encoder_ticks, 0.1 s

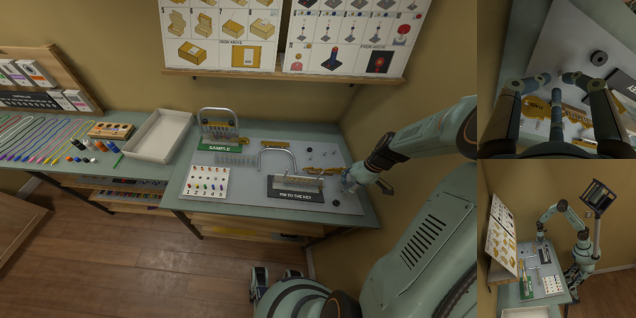R joints 27 26 109 6 38 -121, 404 -215 59, 1 0 -100, 1 100 0, 22, tips 0 -19 146, 16 10 146, -16 10 146. Torso joints 274. Base. Camera 46 217 665, 60 6 -80, 10 -100 0
2356,2348,3285,2114,2475,676,22,0,-19,146,16,10,146,-16,10,146,274,0,0,2048

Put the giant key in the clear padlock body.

2354,2349,3290,2114,2470,678,22,0,-19,146,17,10,146,-17,10,146,274,0,0,2048
